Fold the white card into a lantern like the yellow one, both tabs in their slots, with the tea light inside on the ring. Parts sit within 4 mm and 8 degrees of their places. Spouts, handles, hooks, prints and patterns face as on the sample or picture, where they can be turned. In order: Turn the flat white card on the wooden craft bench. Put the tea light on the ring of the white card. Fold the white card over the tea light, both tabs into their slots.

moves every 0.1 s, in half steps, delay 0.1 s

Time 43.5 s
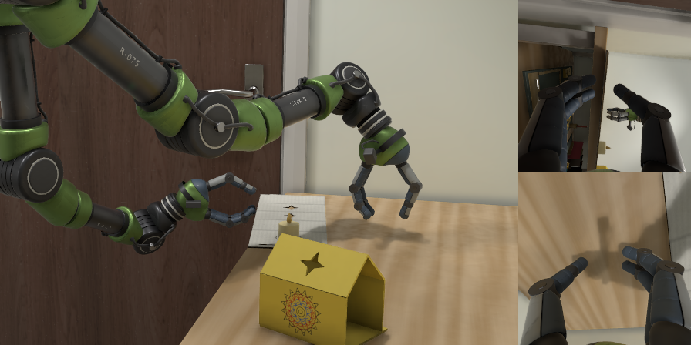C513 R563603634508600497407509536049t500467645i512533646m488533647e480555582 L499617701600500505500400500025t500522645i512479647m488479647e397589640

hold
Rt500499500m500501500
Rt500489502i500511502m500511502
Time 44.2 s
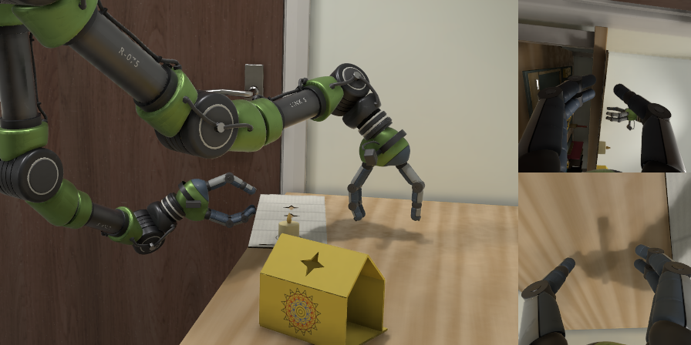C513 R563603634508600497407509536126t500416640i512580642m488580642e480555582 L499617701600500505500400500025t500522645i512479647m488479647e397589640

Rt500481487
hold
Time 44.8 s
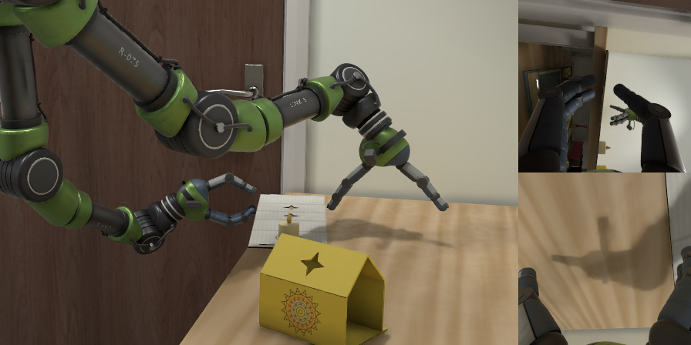C513 R562604634508600497407509536126t500399628i512600630m488602629e479555582 L500617701600500505500400500022t500520645i512481647m488481647e398589641

R460546534 L540498500t500495500i500506500m500506500
R467546527 L528498500t500495500i500506500m500506500
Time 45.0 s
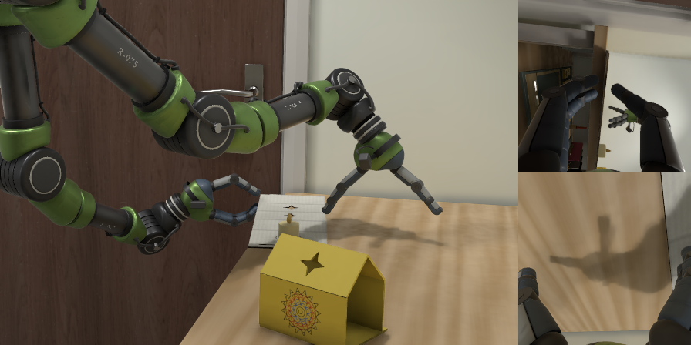C513 R559608638508600497407509536126t500398628i512600630m488602629e477555584 L504617701600500505500400500014t500516645i512485647m488485647e400589643

R477542517 L514498498t500495500i500506500m500506500
R489534506 Lt500495500i500506500m500506500
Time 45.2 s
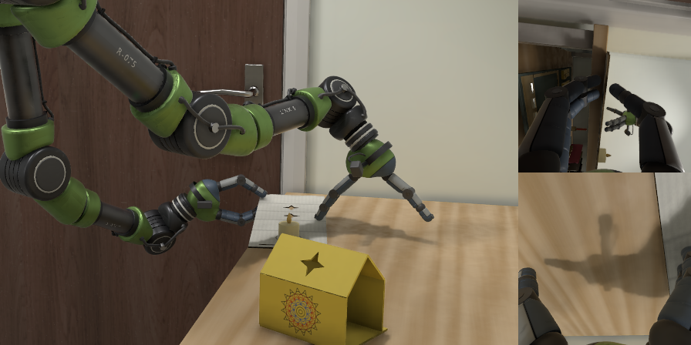C513 R556612640508600497407509536126t500398628i512600630m488602629e476555584 L506617701600500505500400500007t500513645i512489647m488488647e401589644

R494530501 Lt500495500i500506500m500506500
R498526500 Lt500495500i500505500m500506500
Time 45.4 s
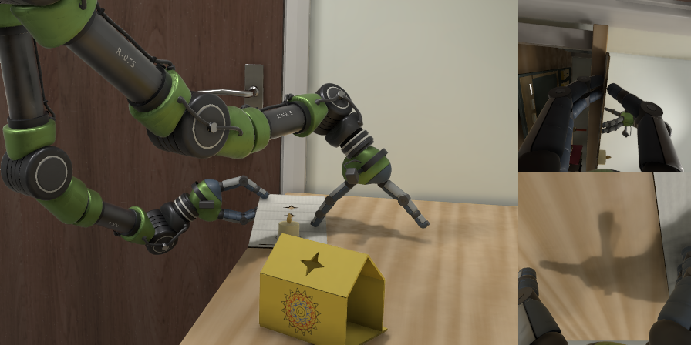C513 R556614640508600497407509536126t500398628i512600630m488602629e476555585 L506617701600500505500400500003t500511645i512491647m488491647e401589644

R498524498 L498496498502500500500t500499500i500502499m500502499
Ri500502499 L500490498512500500500t500489494i500509495m500509495
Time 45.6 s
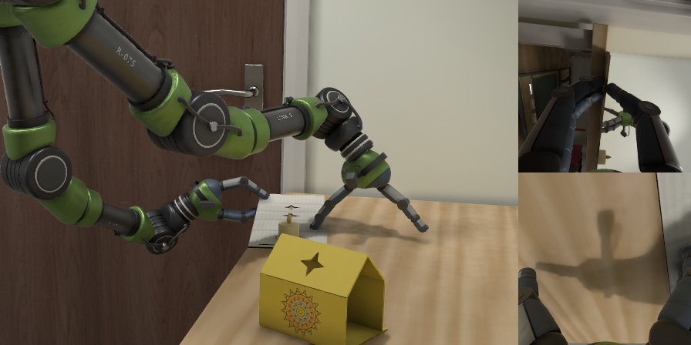C513 R556616640507600497407507536126t500398628i512602629m488603628e477554585 L506616701600500505500400500000t500510646i512493648m488493648e401589644

L501480496529500498500t500479487i500518490m500517490
L501466494549500497500t500472482i500523487m500522488
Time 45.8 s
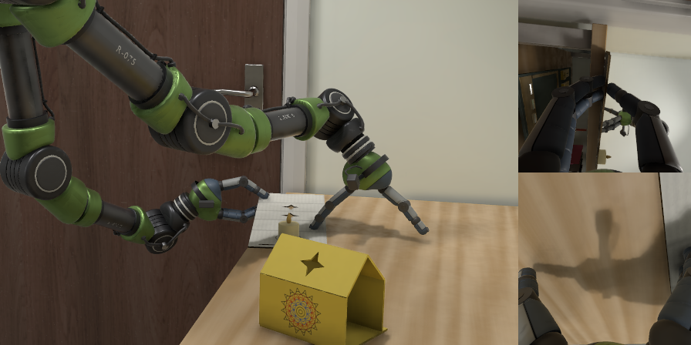C513 R556616640506600498407506536126t500398628i512604627m488604627e478554585 L506616701600500505500400497000t500509645i512493647m488493646e401589644

Rm500497502 L500454488565500496500
Ri500498502m500496503 L498446484578500496500t500474484
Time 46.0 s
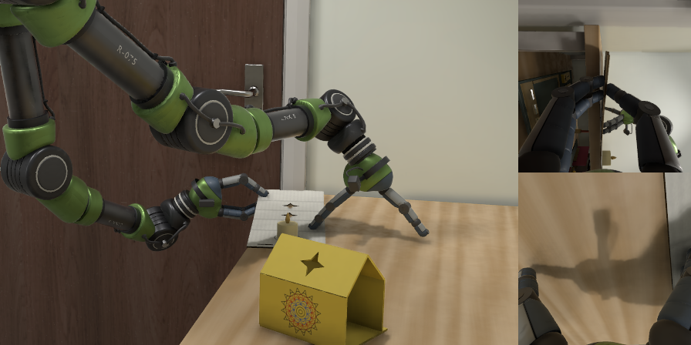C513 R556616640505600498407505535126t500398628i512605627m488605626e478554585 L506613701600499505500401483000t500508644i512494646m488494646e401589644

Ri500497502 L499440480584500495500
Rm500496503 L500440476586502495500
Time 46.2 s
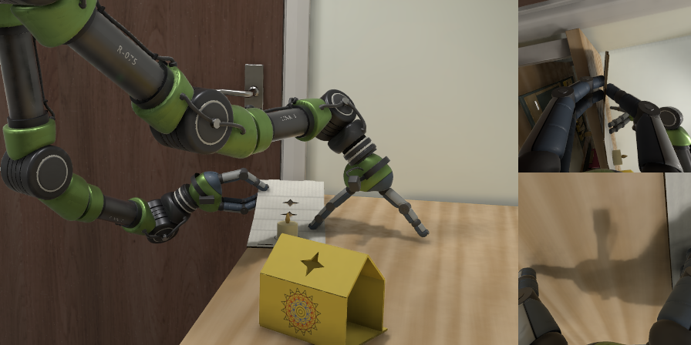C513 R556616641505600498406505535126t500398628i512604627m488604627e478554585 L506608700600496505499410457000t500508644i512494646m488494646e401589644

L498440471586502495500
Rm500496503 L499444465586502495500
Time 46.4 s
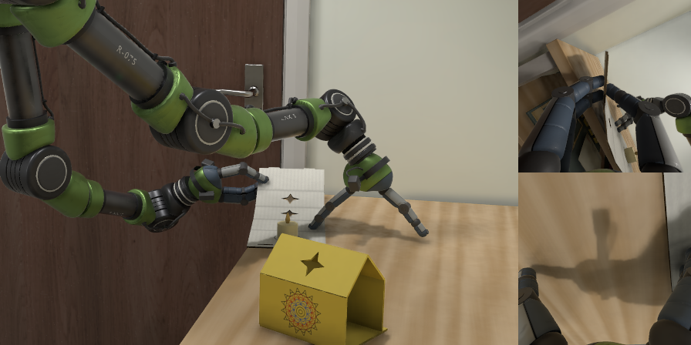C513 R556616641505600499406505535126t500398628i512603628m488603628e478554585 L506603698600494504498422437000t500508644i512494646m488494646e400589644

Ri500498501 L498444461586502495500
Rm500496503 L499448455588502495500
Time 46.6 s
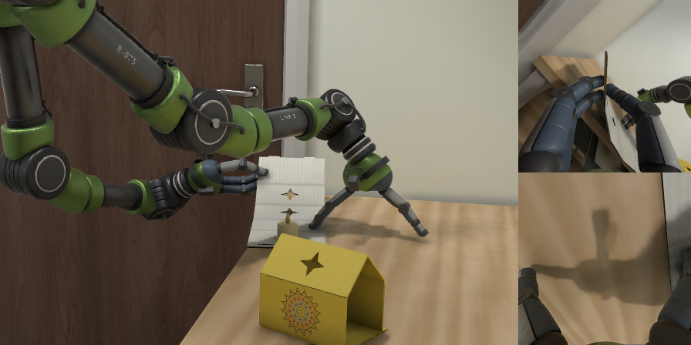C513 R556616641505600499406505535126t500398628i512602628m488603628e478554585 L506598695600492502497439421000t500508644i512493646m488495646e400589643

L497450451588502495500
R499514496m500496503 L496454447588502493500
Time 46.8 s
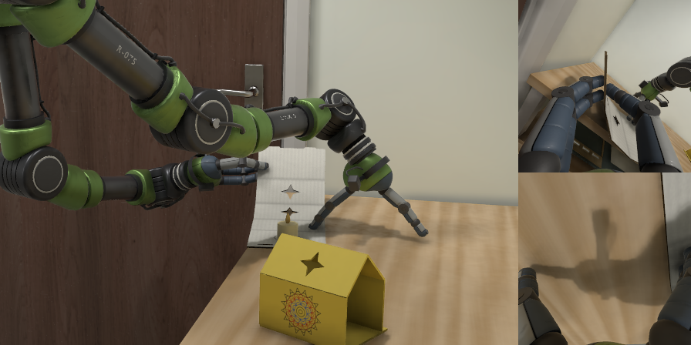C513 R556616641504600499406505535126t500398628i512602629m488603628e478554585 L506594692600491500496460409000t500508644i512493646m488495646e398589642

L496458445586502493500
L497466441586502495500i500524487
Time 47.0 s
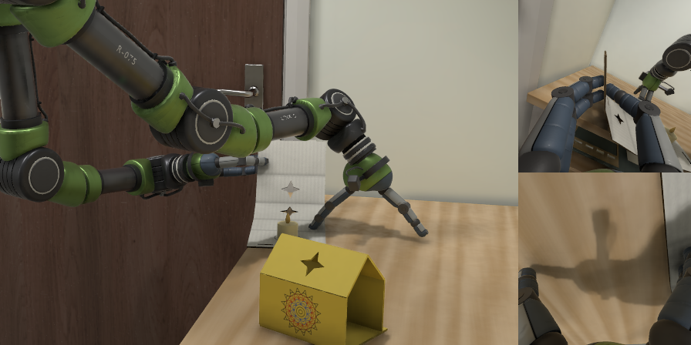C513 R556616641504600499406504535126t500398628i512602629m488603628e478554585 L506592688599490498496477403000t500508644i512493646m488495646e397589640

L496474435586502495500
L494486418584502495500
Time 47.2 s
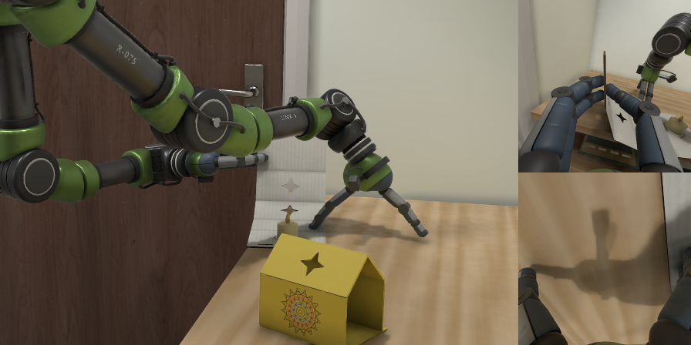C513 R556616641504600499406504535126t500398628i512602629m488603628e478554585 L505588682599490494495507400000t500508644i512493646m488495646e395589637

L493498402582502494500
L493508400582500496500
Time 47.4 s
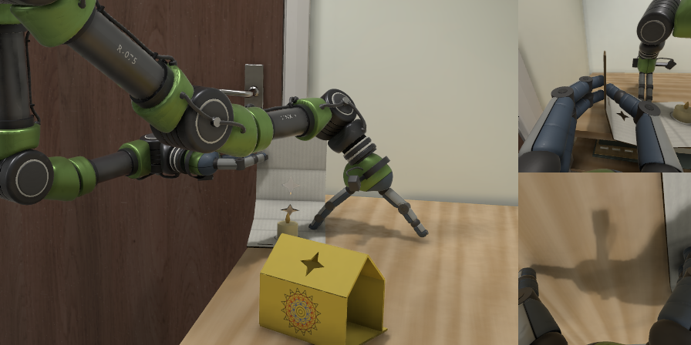C513 R556616641504600499406504535126t500398628i512602629m488603628e478554585 L505588675599490492495529405000t500508644i512493646m488495646e391589633

Ri500499500m500495503 L494514406582500496500
L494518418584500495500
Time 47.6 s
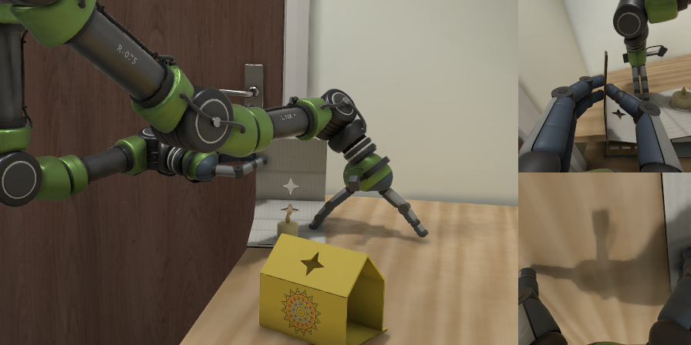C513 R556616641504600499406504535126t500398628i512602629m488603628e478554585 L505589669599491491496545411000t500508644i512494646m488494646e386588629

L496522424584502495500
Ri500501500 L497528431586502495500
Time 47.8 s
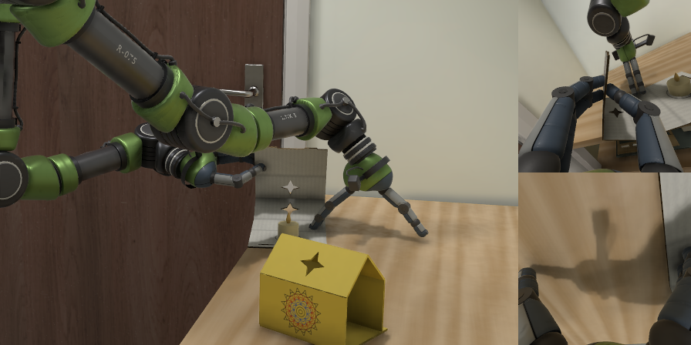C513 R556616641504600499406504535126t500398628i512601630m488601629e478553585 L504590662599492489497565424000t500508644i512494646m488494646e382588627

Ri500501499m500497502 L496532435583502497500
Ri500501499m500498502 L497536441583500497500
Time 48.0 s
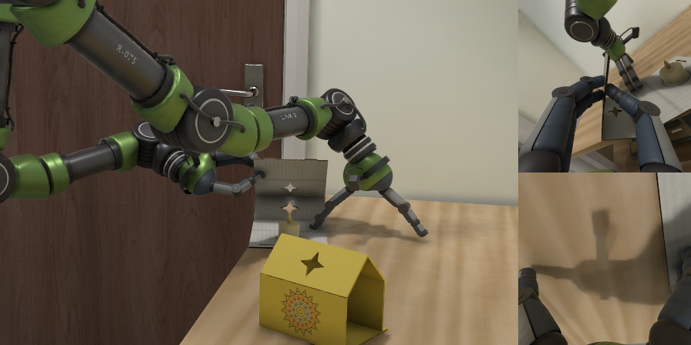C513 R556616641504600499406504535126t500398628i512602629m488601629e478553585 L504593657599494487497581442000t500508644i512494646m488494646e377587626

L496536447580500496500
L496532459567500496500
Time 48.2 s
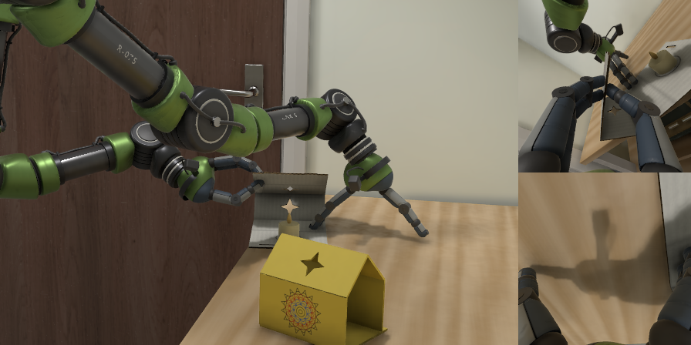C513 R556616641504600499406504535126t500398628i512602629m488603628e478554585 L504596651599497485498595467000t500508644i512494646m488494646e372586625

Rm500496503 L497526469551500498500
L499516482529500498500
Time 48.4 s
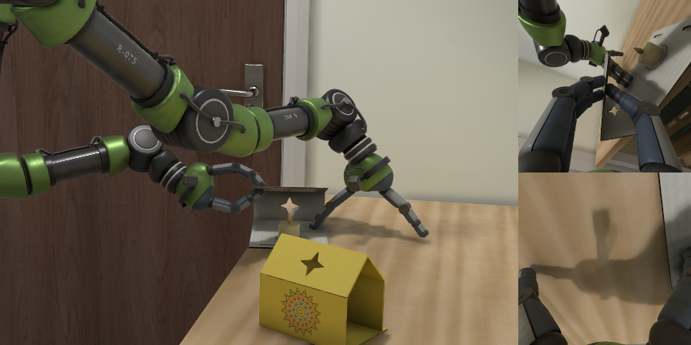C513 R556616640504600499407504535126t500398628i512603628m488603628e478553585 L504598649599498485499598481000t500508644i512494646m488494646e369585626

L500508490514500500500
Rm500495503
